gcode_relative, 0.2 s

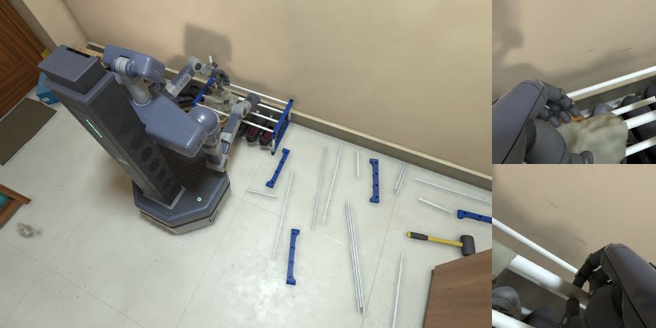R 591 -146 250, 40 4 -92, 92 -3 39, 2, tips 17 34 106, 19 57 107, 6 45 63, -10 43 56, -22 42 51. L 583 28 327, -14 -49 -86, -98 -2 18, 46, tips 15 -16 125, 21 -77 126, 4 -77 125, -13 -78 122, -28 -80 109. Base. Camera -406 -697 1586, 40 26 -88, 46 -89 -5

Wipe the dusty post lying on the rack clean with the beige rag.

T1 G91 G1 X0.0 Y0.0 Z0.0 A0.0 B0.0 C0.0 S0.0
T2 G91 G1 X1.1 Y-34.3 Z-16.0 A-0.1 B-5.9 C-0.1 S45.4
